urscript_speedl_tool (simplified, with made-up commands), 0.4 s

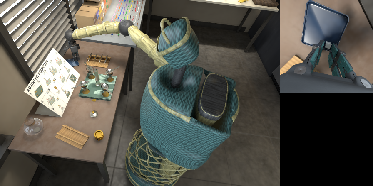R -504 1079 1226, -1 100 0, -42 -1 91, 25. Base. Camera 1869, 6 78 62, 100 -7 0

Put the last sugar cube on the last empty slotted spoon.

speedl(in_tool([0.000, 0.001, 0.001, 0.00, 0.00, 0.00]), a=5)
rq_move(228)
set_base([0.000, 0.000, 0.000])
